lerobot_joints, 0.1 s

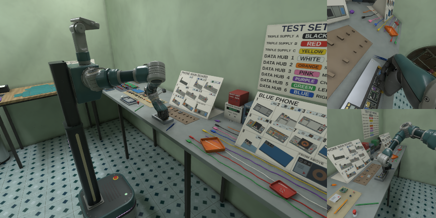R joints 102 47 -131 120 -113 96 -16, 428 -270 20, 3 -5 -100, 2 -100 5, 0, tips 18 39 103, 19 55 104, 7 44 70, -10 40 62, -21 40 56. Torso joints 693. Base. Camera -192 -1189 565, 51 76 -39, 82 -58 -5
{"j1.pos": 102.0, "j2.pos": 47.4, "j3.pos": -130.9, "j4.pos": 119.6, "j5.pos": -113.2, "j6.pos": 96.2, "j7.pos": -15.7, "grip.pos": 0, "thumb_x.pos": 17.9, "thumb_y.pos": 39.5, "thumb_z.pos": 103.0, "index_x.pos": 19.3, "index_y.pos": 54.5, "index_z.pos": 104.1, "middle_x.pos": 6.7, "middle_y.pos": 43.8, "middle_z.pos": 69.9, "ring_x.pos": -9.9, "ring_y.pos": 40.3, "ring_z.pos": 62.2, "little_x.pos": -21.3, "little_y.pos": 39.6, "little_z.pos": 56.2, "t1.pos": 693.1, "forward.pos": 0.0, "left.pos": 0.0, "turn_left.pos": 0.0}

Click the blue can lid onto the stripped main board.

{"j1.pos": 102.9, "j2.pos": 47.7, "j3.pos": -130.5, "j4.pos": 120.2, "j5.pos": -112.5, "j6.pos": 96.9, "j7.pos": -15.9, "grip.pos": 0, "thumb_x.pos": 17.8, "thumb_y.pos": 35.9, "thumb_z.pos": 105.0, "index_x.pos": 18.3, "index_y.pos": 58.2, "index_z.pos": 106.2, "middle_x.pos": 6.6, "middle_y.pos": 43.7, "middle_z.pos": 68.8, "ring_x.pos": -9.8, "ring_y.pos": 40.8, "ring_z.pos": 62.2, "little_x.pos": -20.8, "little_y.pos": 40.2, "little_z.pos": 56.6, "t1.pos": 693.1, "forward.pos": 0.0, "left.pos": -0.2, "turn_left.pos": 0.0}
